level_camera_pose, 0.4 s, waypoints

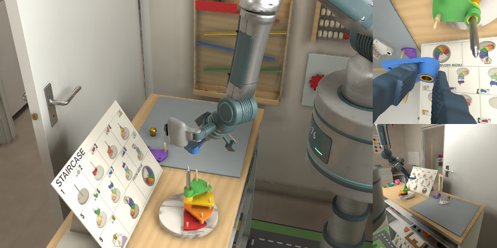R 4 808 1094, -47 76 44, -70 -2 -71, 25. Base. Camera 1044, 0 56 83, 100 1 0
R501702524453576544430498429025 B500500500

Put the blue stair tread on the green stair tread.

R496700511458577549422498437000 B501499500
